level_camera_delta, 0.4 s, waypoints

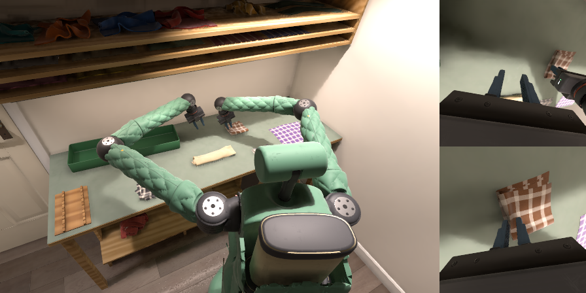R 107 1004 1298, 31 94 14, 85 -34 41, 16. L -86 933 1206, 31 94 15, 85 -34 40, 34. Base. Camera 1045, 3 68 74, 100 -4 0

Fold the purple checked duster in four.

R505459502491500519512 L500500500
